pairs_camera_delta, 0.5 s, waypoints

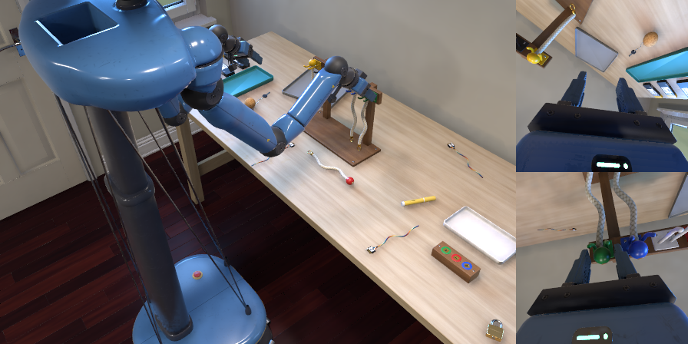R 385 -277 1779, 60 26 76, -58 -51 63, 44. L -21 -437 1977, 56 23 80, -82 -2 58, 55. Base. Camera 1288, -7 -74 -66

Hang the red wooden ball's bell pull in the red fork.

R: position x=-8 y=-1 z=-9 grip=+11 | L: position x=+0 y=+0 z=+0 | base forward=+0 left=+0 turn_left=+0.0
